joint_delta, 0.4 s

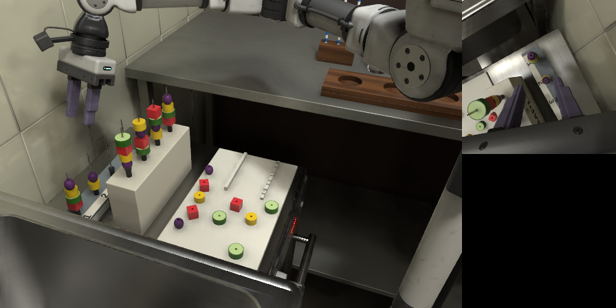R joints 17 90 -87 84 102 -75 -35, 754 328 244, -7 37 -93, 98 18 0, 41. Torso joints 667. Base. Camera 54 607 664, 57 -57 -59, -70 -71 1

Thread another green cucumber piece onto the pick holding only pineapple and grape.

R574546542655543475553500 T495 B500500500
